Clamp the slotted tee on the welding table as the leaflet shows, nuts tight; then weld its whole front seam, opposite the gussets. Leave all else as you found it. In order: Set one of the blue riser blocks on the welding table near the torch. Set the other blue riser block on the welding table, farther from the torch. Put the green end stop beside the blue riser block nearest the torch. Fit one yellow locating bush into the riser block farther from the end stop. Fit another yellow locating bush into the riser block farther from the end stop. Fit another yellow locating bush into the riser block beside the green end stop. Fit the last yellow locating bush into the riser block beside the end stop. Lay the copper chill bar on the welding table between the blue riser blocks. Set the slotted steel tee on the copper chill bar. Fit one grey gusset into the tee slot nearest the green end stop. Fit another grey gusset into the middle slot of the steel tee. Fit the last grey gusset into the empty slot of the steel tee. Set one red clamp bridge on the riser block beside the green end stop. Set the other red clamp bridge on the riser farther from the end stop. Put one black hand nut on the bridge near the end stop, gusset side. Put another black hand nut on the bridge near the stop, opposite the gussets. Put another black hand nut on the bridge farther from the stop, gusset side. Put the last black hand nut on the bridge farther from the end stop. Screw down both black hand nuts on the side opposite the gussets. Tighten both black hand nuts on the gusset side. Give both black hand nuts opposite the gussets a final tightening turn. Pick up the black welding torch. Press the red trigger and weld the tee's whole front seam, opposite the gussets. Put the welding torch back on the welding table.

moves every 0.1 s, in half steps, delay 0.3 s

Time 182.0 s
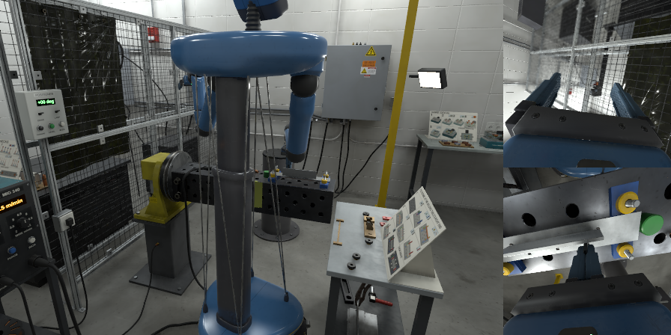C518 R553645677500600500405499531006e551599598 L394533739458542580411500454094e430584672

R500510500
R500510500
R500510500
R500510500
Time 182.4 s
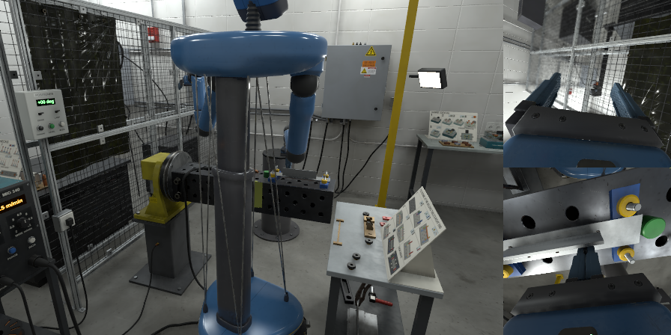C518 R553646677500600500405500531006e550599598 L395533739458542580411500454094e430584672

R500510500
R501506499
hold
hold
